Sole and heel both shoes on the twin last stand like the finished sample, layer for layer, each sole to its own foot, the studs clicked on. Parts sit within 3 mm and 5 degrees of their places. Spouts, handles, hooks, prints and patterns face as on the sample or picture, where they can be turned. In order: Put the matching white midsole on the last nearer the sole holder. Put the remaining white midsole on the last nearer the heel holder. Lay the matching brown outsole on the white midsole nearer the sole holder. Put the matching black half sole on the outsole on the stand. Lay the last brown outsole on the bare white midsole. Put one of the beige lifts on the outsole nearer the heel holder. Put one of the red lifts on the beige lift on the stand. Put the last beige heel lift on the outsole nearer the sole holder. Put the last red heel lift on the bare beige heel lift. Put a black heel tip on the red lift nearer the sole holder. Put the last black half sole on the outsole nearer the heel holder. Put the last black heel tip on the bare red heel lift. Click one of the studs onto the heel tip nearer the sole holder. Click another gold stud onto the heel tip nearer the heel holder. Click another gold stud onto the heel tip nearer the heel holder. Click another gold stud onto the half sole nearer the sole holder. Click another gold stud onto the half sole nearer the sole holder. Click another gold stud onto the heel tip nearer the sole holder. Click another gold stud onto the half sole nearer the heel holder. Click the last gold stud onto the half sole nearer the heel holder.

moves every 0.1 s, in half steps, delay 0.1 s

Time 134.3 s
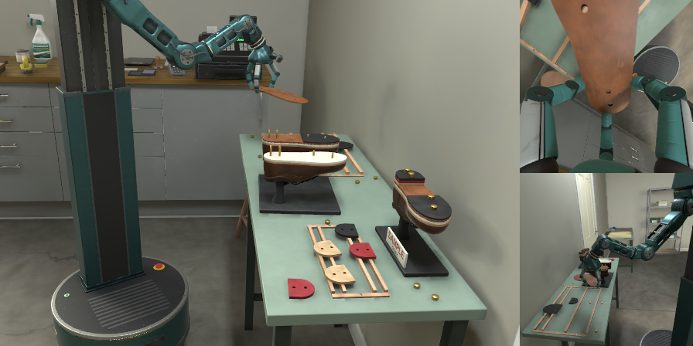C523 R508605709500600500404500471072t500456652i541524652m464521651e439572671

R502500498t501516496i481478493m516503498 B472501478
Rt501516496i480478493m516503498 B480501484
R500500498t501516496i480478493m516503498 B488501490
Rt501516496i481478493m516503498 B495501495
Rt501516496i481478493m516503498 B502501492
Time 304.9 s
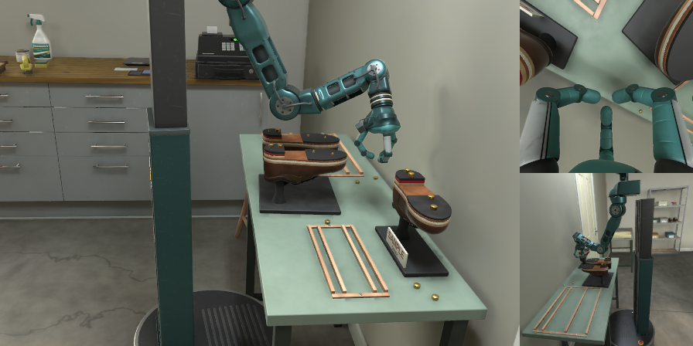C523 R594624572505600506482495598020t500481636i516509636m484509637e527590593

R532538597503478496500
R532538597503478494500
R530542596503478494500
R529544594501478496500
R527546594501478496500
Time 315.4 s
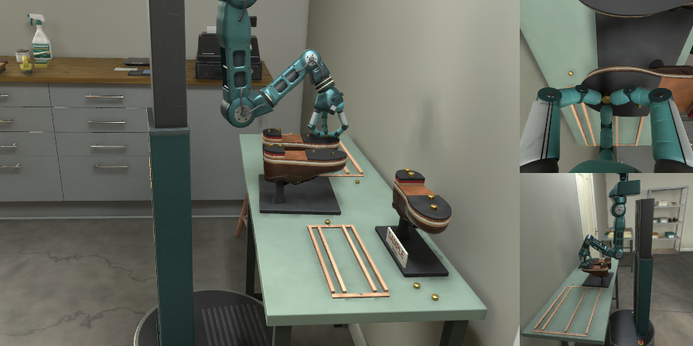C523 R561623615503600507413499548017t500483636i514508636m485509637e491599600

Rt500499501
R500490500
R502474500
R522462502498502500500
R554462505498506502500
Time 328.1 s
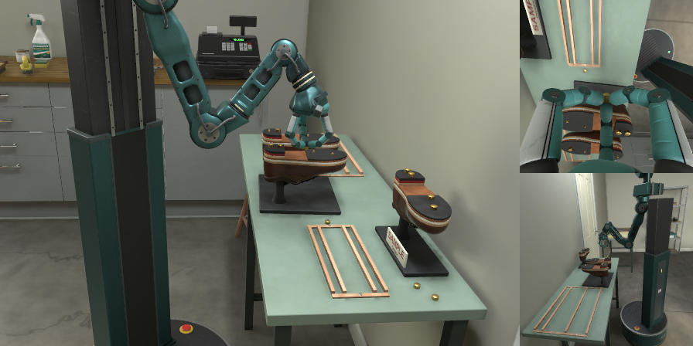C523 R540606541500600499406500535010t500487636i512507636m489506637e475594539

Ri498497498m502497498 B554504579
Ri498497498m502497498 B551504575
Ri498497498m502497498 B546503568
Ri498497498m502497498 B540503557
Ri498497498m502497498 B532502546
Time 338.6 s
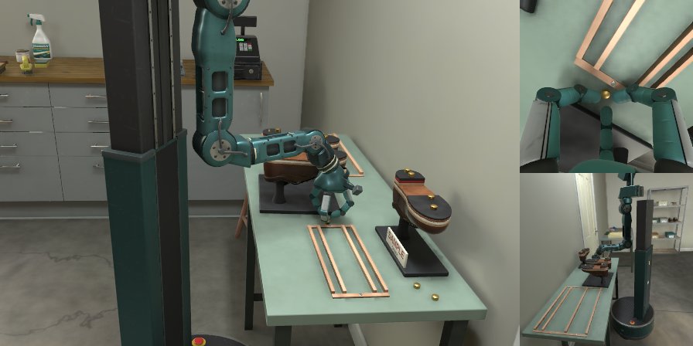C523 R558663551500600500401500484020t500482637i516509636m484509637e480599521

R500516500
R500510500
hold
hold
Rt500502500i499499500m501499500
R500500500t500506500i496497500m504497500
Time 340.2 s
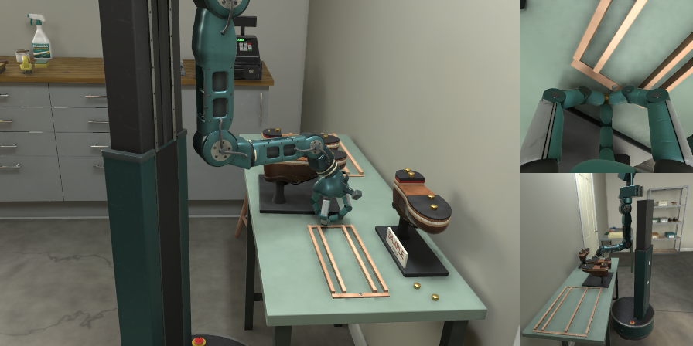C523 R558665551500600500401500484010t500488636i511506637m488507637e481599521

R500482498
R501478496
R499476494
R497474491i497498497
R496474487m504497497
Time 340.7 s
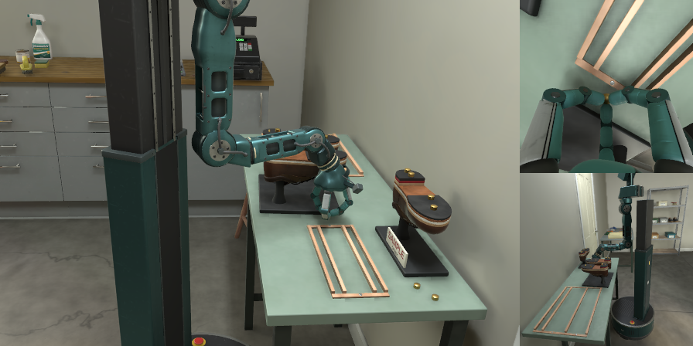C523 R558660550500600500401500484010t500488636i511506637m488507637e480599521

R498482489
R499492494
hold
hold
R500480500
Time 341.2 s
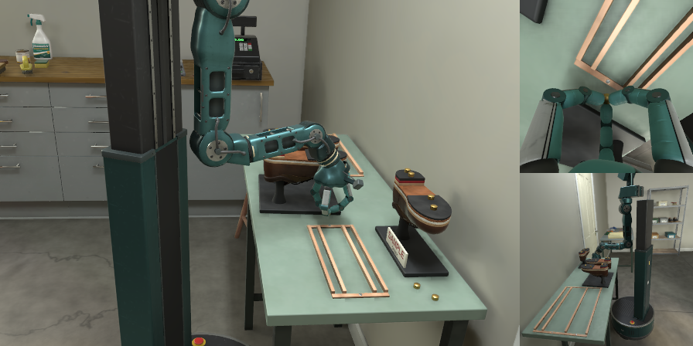C523 R557656548500600500401500484010t500488636i511506636m488507637e479599520

R498456498t500506496i491495494m510494493
R497428493t500511493i486492489m515491488
R491410490500502500500t500511492i486492488m515491487
R485396495i485491487m516490486
R477396504t500512491m517490486
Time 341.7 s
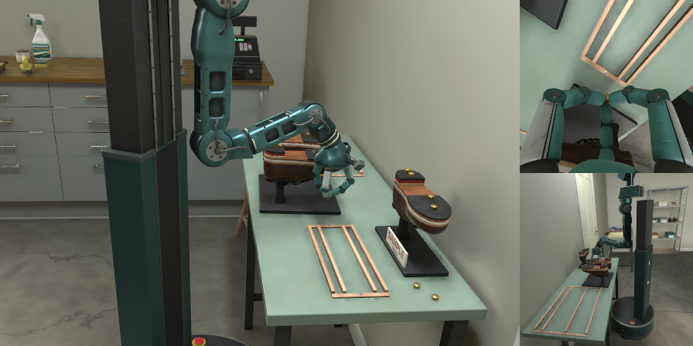C523 R556640547501600500401501484009t500488637i511506636m488507637e479599520

R470402523i484491486m517489485
R462410542500496502500t500513490i483490485m518489484
R455424561500488502500
R453440577500484502500t500514489i482490484m519488483
R451454587500480502500
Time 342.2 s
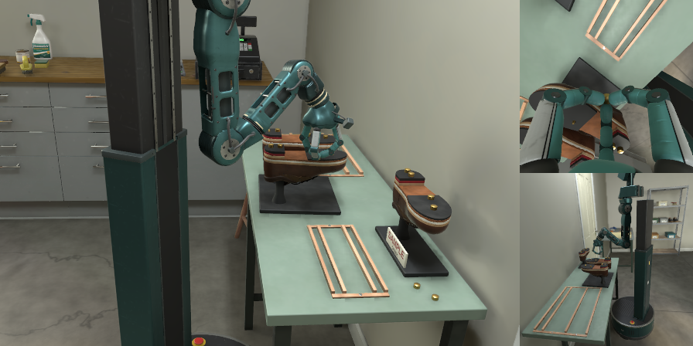C523 R546617557501600500402501479009t500488637i511506636m488507637e485599523

R450464593500478502500t500515488i481489482m520488481
R449476597500474502500
R451484599500474502500i480489482m521487480
R451492599502472500500t500516487i480488481m521487479
R449496599502470500500i479488480m522487478
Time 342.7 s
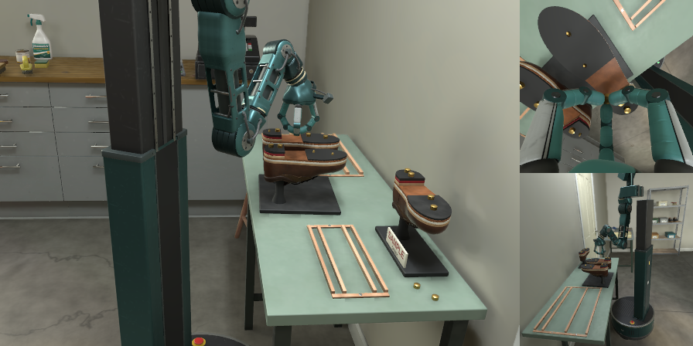C523 R533609581500600499409500459009t500488637i511506636m488507637e491598534

R449502597502470502500
R451508597502470502500t500517486i478487479m523486477
R453514596502470500500
R457516588502472500500t500518484i477487477m524485475
R464514569502476500500
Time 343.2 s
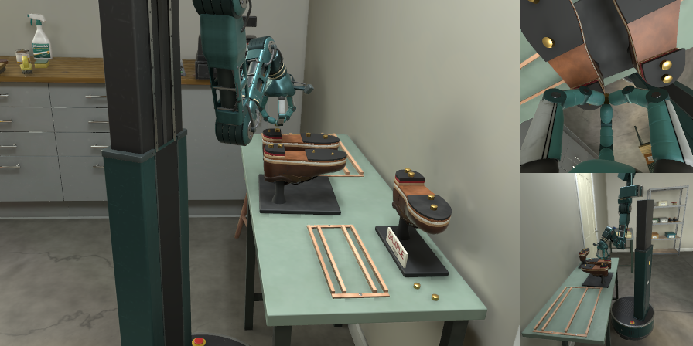C523 R520611607500600499424500435009t500488637i511506636m488507637e492596546

R476510547502484500500t500519484i476486476m525485474
R488506522502492500500t500518485i477487478m524485476
Rt500515488i481489483m520487481
Rm520487481
hold
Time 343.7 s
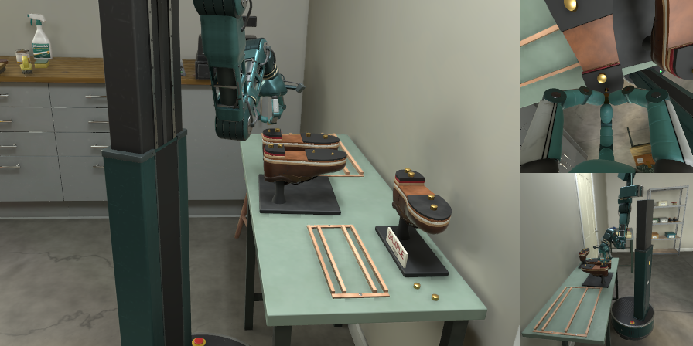C523 R516613615500600500430500428009t500488637i511506636m488507637e491594551

hold
R502508500
R502514500
R500518500
R500518500
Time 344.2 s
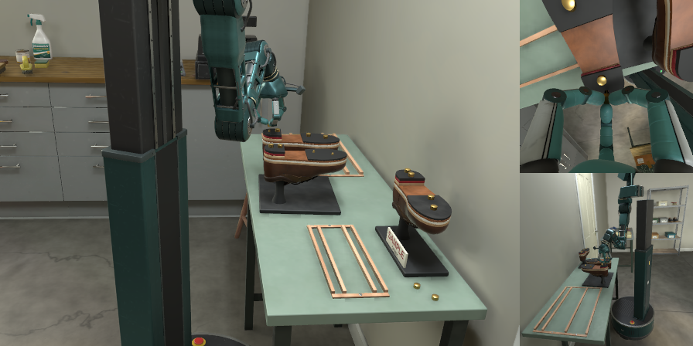C523 R516615615500600500430500428009t500488637i511506636m488507637e491594550

R500518500
R500516500
hold
R500504498t500516487i480489482m521487479
Rt500517486i479488480m522486477
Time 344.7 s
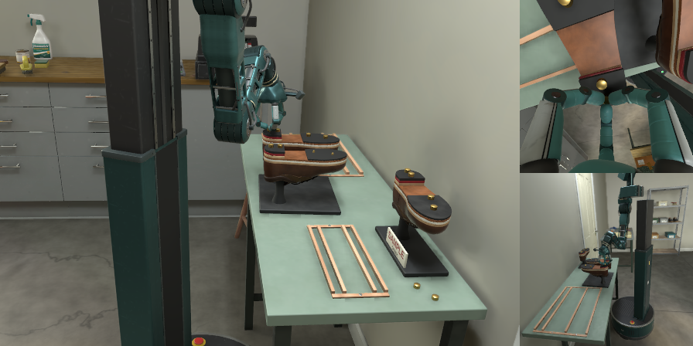C523 R516618616500600500430500428009t500488637i511506636m488507637e490595548

Rt500518484i478487478m523485475
Rt500520482i475486474m526484471
R500504500m526484471
R500508500m526484471
R500514500m526484471
R500522500
R500530500
R500534500
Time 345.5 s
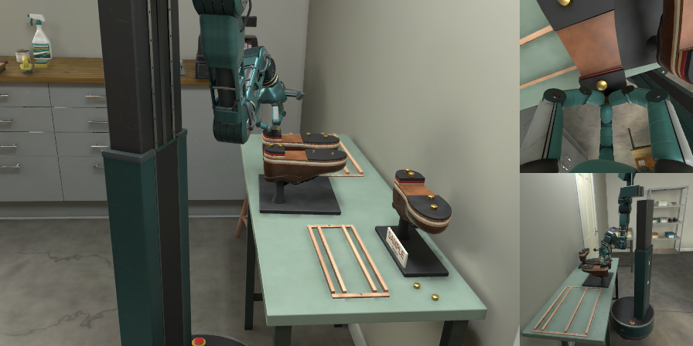C523 R516619616501600501430501428009t500488637i511507636m488507636e490595547

R500534500i474485474m526485473
hold
hold
R502520500
R502508500
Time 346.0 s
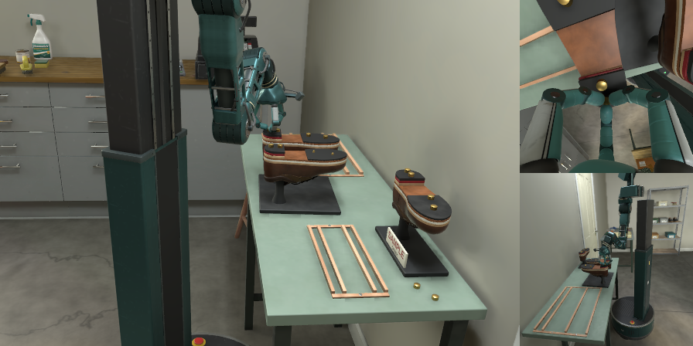C523 R516619616501600502430502428010t500488635i512507635m488507635e490595547

R502500500
R502494500
hold
hold
Rt500520482i474485472m526485472
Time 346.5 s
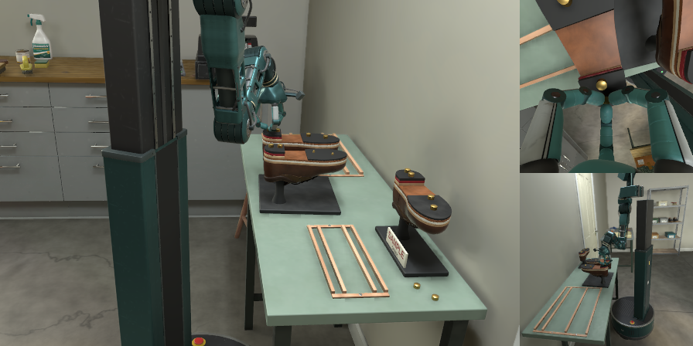C523 R516619616500600500430500428009t500488636i511506637m488507637e490595548

hold
Rt500516487i479488480m521488480
Rt500506496i492495494m508495494
Rt500499500i500500501m499500500
Rt500498500i501501500
Rt500497500i502501500m498501500
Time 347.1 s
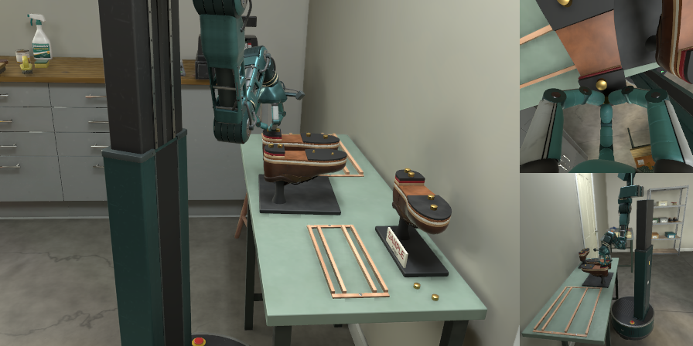C523 R516618616500600500430500428009t500488637i511506638m488507637e490595548

Rt500497500i503502500m498501500
Rt500495500i505503500m496502500
R498500500
Ri502501499m498501499
hold
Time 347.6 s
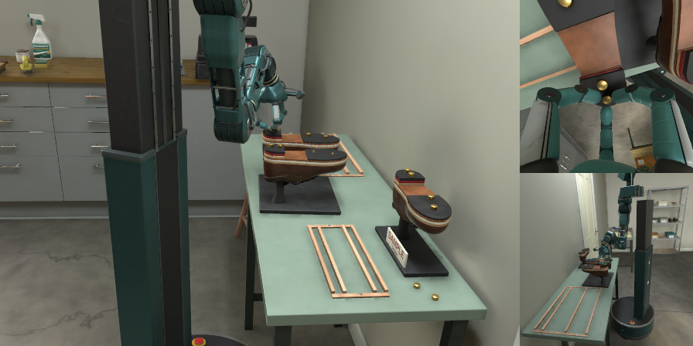C523 R516618616500600500430500428020t500482637i516509637m484509637e490595548

R500498500
R500484498500502500500
R503470492500506500500
R515468474500518500500
R529474450500530500500
R539484427500534498500
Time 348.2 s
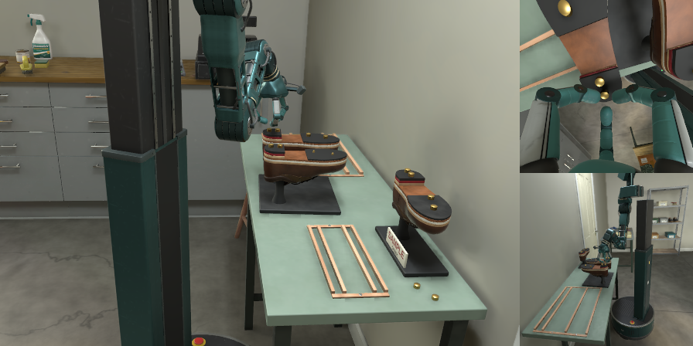C523 R517613613500600500426500433020t500481637i516509637m484509636e491594549

R545492414500536498500
R548498407500536498500
R549502405500534498500
R547506404500532498500
R547510404498532498500
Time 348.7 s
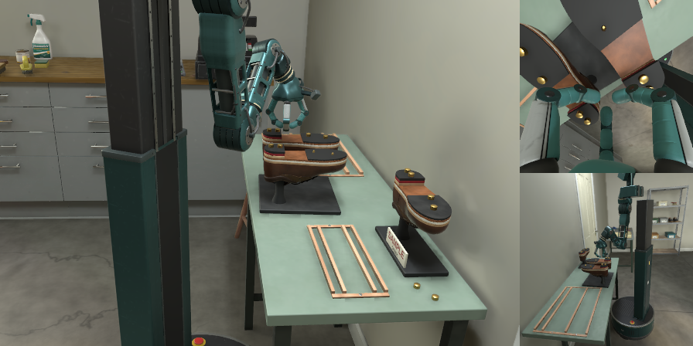C523 R529611591502600502409502459020t500481637i516509637m484509636e491597538

R545512404498532498500
R545514404500530498500
R545516404500528498500
R545518404500528498500
R545520404500528498500
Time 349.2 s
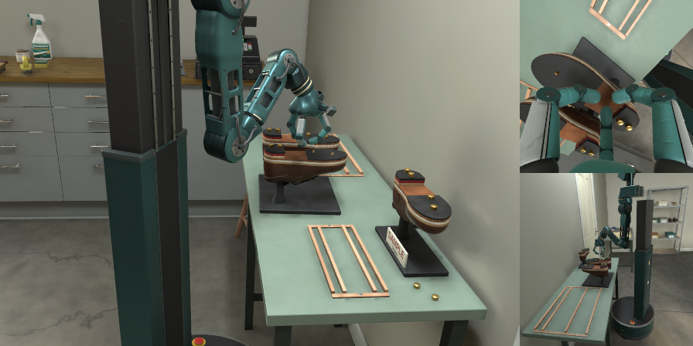C523 R540614568503600502401503484020t500481637i516509637m484509636e487599525

R545522404501526496500
R545524404501526496500
R544526406500526498500
R542526406500526498500
R544528406500524498500
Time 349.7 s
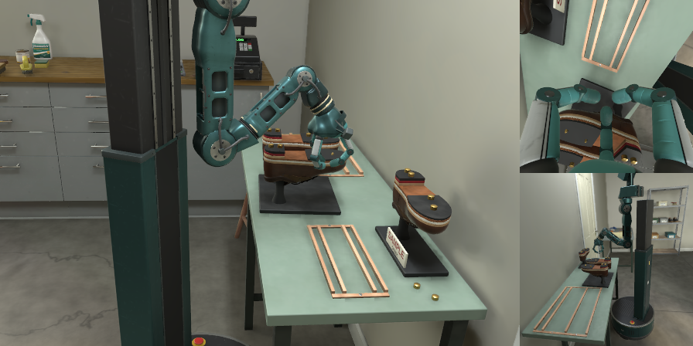C523 R552620543505600503400504509020t500481637i516509637m484509636e481599521

R544530406500524498500
R544530408500522498500
R544530408501522496500
R544532406501522496500
R546534406500522498500
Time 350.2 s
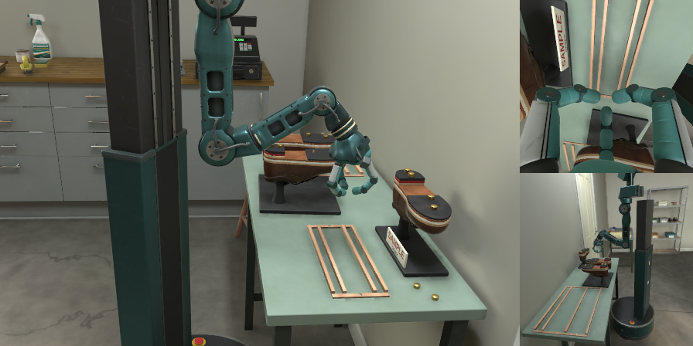C523 R564628516506600503405505532020t500481637i516509637m484509636e484599522

R546534408500520498500
R546536410500520498500
R546536410500518498500
R547538413500518498500
R549540413500518498500
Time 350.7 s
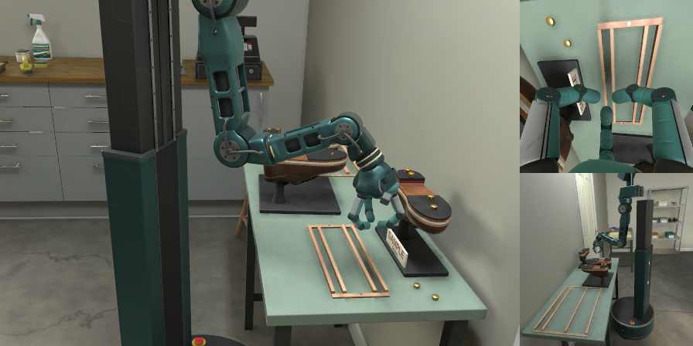C523 R574636494508600504413505548020t500481637i516509637m484509636e495598518

R553542416500516498500
R556544418500514498500
R561546427501510496500
R568548436501508496500
R576546458498502498500
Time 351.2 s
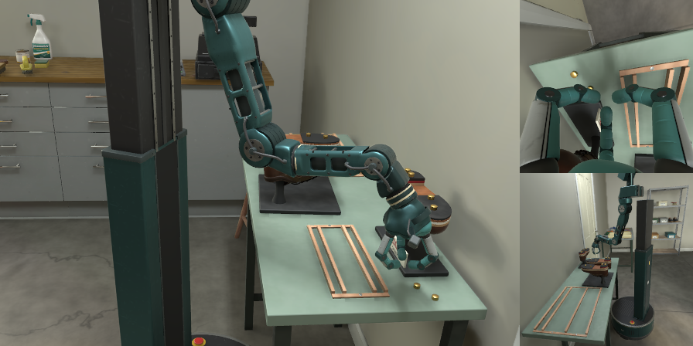C523 R589649469510599504421505561020t500481637i516509637m484509636e511593508

R580542481498496498500
R566528507498494498500
R545514520498494498500
R523504518498494498500
R509500510
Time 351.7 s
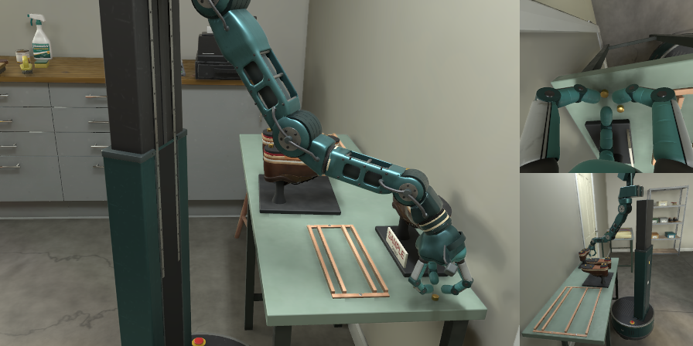C523 R606658465511599504420506560020t500481637i516509637m484509636e528584501

hold
hold
R500508502
R499518504
R501522504498500500500
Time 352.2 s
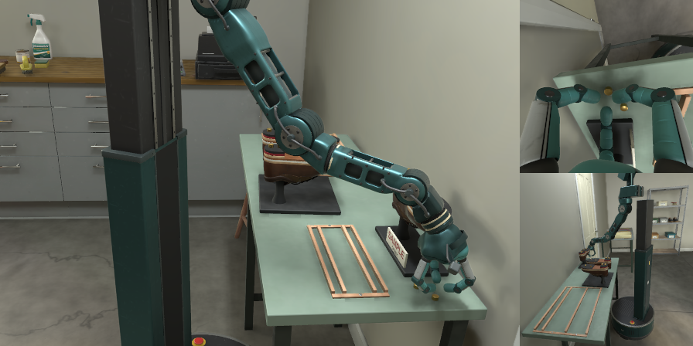C523 R607658466512599504419507559020t500481637i516509637m484509636e529583501

R501522504
R499522504
R499520504
R502514502
R502508502
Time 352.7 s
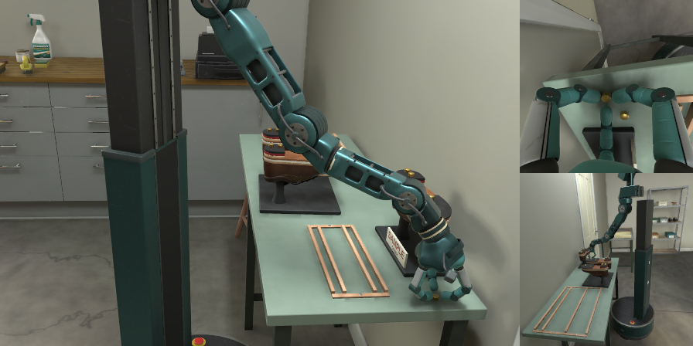C523 R607664467511599504419507558020t500481637i516509637m484509636e531581500

R500504502
hold
hold
Rt500506500i496497500m504498500
hold
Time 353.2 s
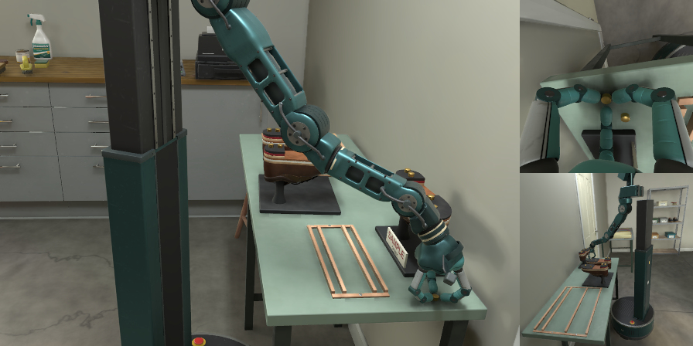C523 R607666467512599504419507558020t500481637i516509637m484509636e532581500

Ri496497500m504498500
Rt500505500i495497500m504498500
Rt500504500m504498500
Rt500500499i499499499m501500499
Rt500502497i496498496m504498496
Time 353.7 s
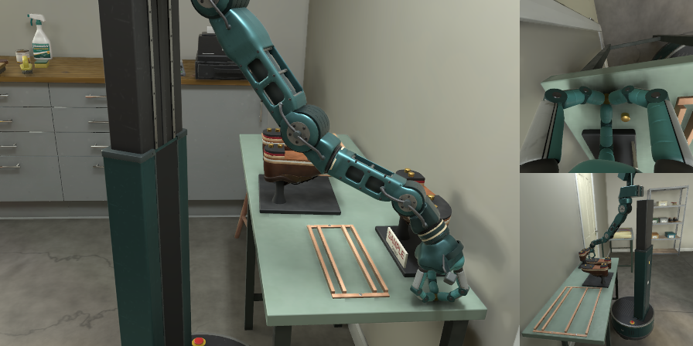C523 R607665467512599503419508558009t500488638i511506638m488507638e532581500

Ri495497495m505497495
R500498498m505497497
R500492498
R500486498
R498484498
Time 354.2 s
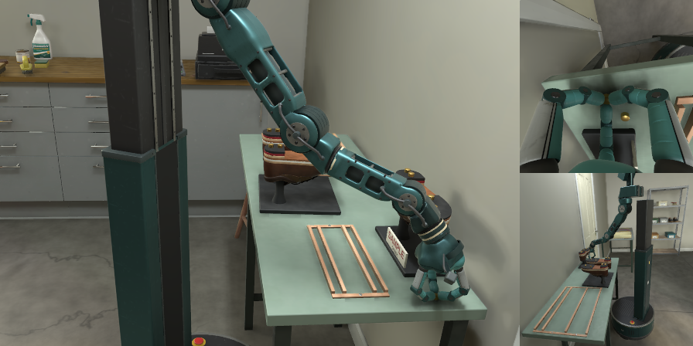C523 R607665467511599504419507558010t500488636i511506637m488507637e531581500

R499480496
R499478496
R499480496
R499482496
R501486496
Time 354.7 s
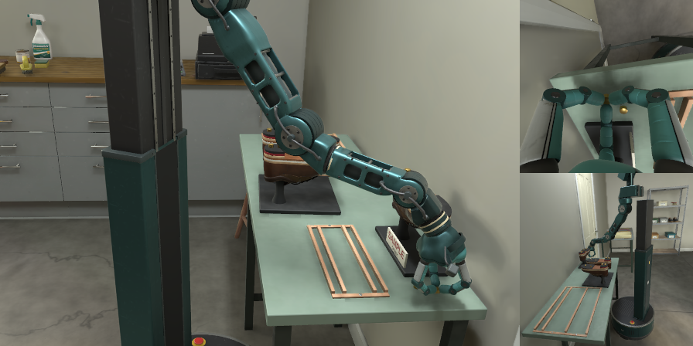C523 R607660466512599503419507558010t500488636i511506637m488507637e529583501

R500492498
hold
hold
hold
R483494491502506500500t500507495i489494491m511493491
R462486485502510502500t500510493i486492488m515492487
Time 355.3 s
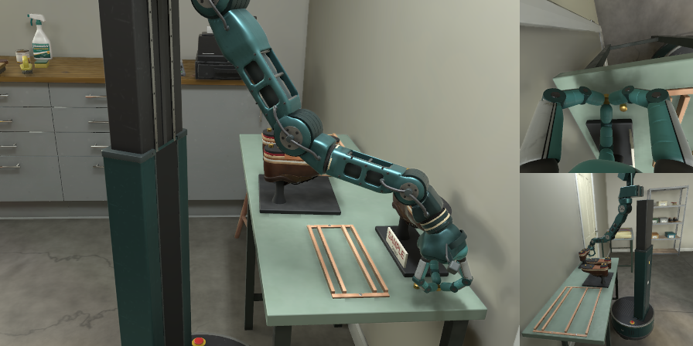C523 R607658466512599504419507558010t500488636i511506637m488507637e528584501

R438470494502510502500i485492488
R425454514500506502500i484491487m516491486
R423442538500500502500t500511492
R429438559500494502500i483491485m517490485
R441438573499488504500t500512491i483490485
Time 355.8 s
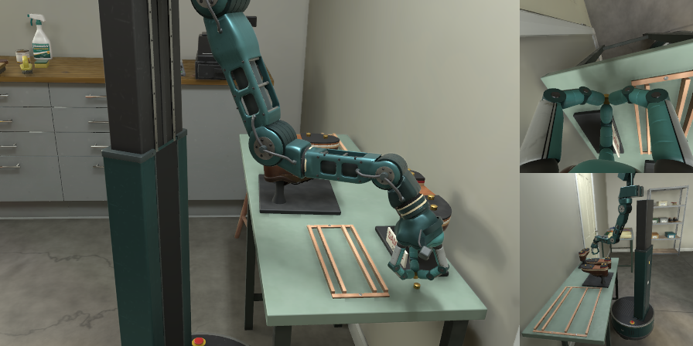C523 R591649467511599504423506563009t500488636i511506637m488507636e513593507

R448442580499484504500i482490484m518490484
R455444586501482504500t500513490m519489483
R456448590501480504500i481489483
R458448592499478504500t500514489i480489482m520489482
R460452595500478502500
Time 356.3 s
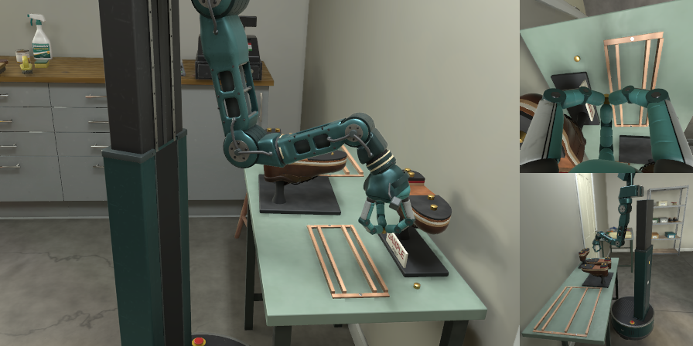C523 R577634488508600504415505552009t500488636i511506637m488507636e499598517

R463454597502476502500i479488481m521488481
R465458600502474502500t500515488i479488480m521488480
R467460600500474502500i478488479m522488479
R467464602499474504500
R468466604501472504500t500516487i477487478m523487478
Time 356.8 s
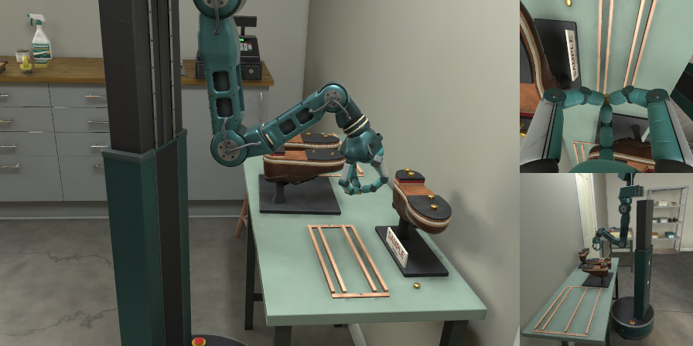C523 R567622513506600504406505533009t500488636i511506637m488507636e490599522

R468470606502470502500
R470474608502468502500t500517486i476487476m524486476
R470478608500468502500
R472482609500468500500t500518485i476486475m525486475
R472488609502466500500i475486474m525486474
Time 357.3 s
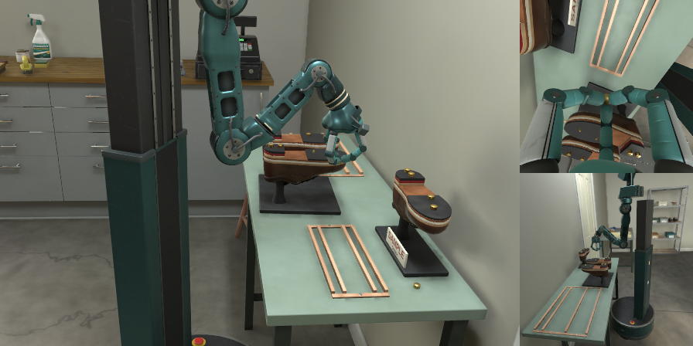C523 R558614541503600505400503507009t500488637i511506637m488507636e490599524

R473496611502466500500
R473504611502466502500t500519483i474486472m526485472
R476512607502466500500
R481518600502468500500
R487520579500476500500
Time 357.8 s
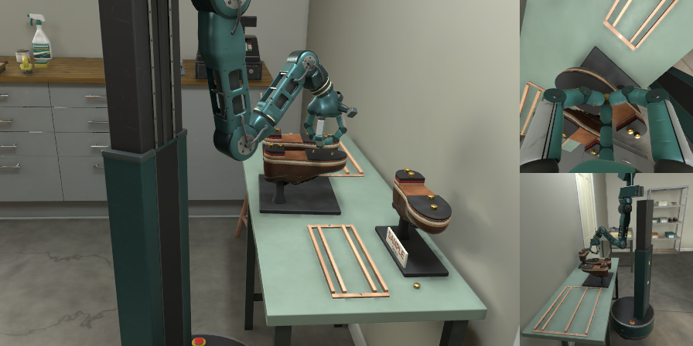C523 R551614569502600505403503477009t500488637i511506637m488507636e493598530

R491516555502484500500
R495510528502492500500
Rt500517486i477487476m523487476
Rt500514489i480489481m520489481
Ri480489481
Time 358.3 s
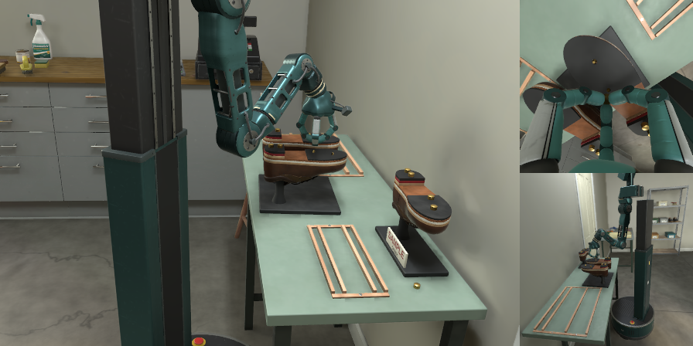C523 R549617582501600505407503464009t500488637i511506637m488507636e494598533

Ri480489481
R498506500500500498500
R498514500
R498518498
R498518498
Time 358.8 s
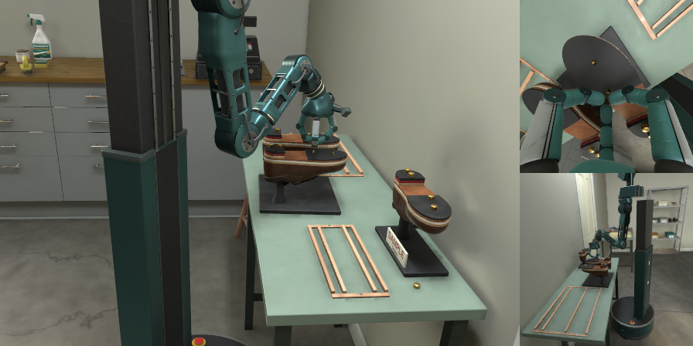C523 R549618582502600506407504464009t500488637i511506637m488507636e493598532

R498518500
R500518500
hold
hold
R500500500
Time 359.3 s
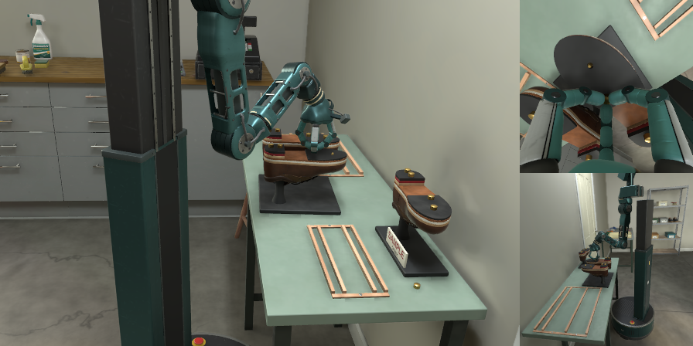C523 R548623581502600506407504464009t500488637i511506637m488507636e491598530

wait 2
R500502500
R500504500
R500512498
R500522498t500516488i477488478m523487478
R500528500t500518486i475487475m525486475
R500532498t500520482i474485472m526485473
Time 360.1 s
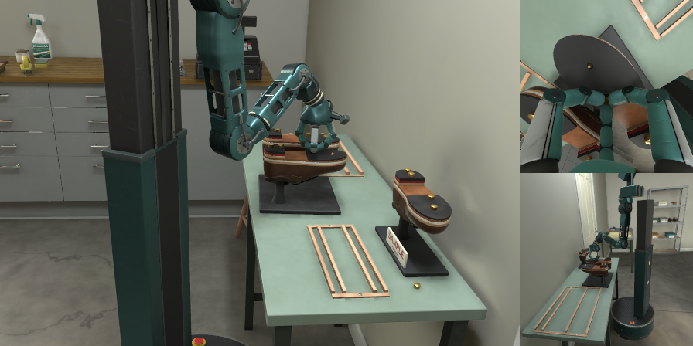C523 R548623581503600507407505464010t500488636i511507636m488507636e491598530

Rt500520483m526485474
R500532498i474485473
hold
hold
R500518500
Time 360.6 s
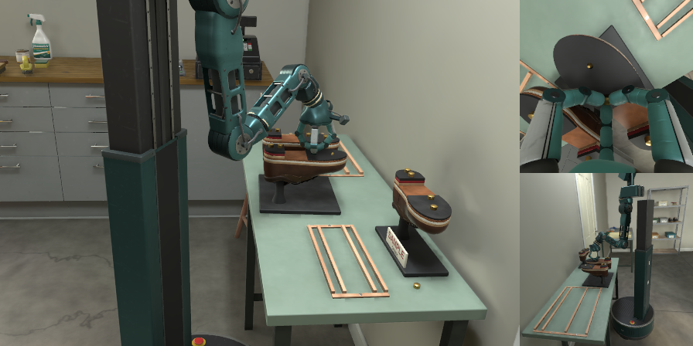C523 R548623581504600508407506464010t500488635i511507636m488507635e490599529

R500506500
R500500500
R500494500
R500492500
Rt500518485i476486475m524486476
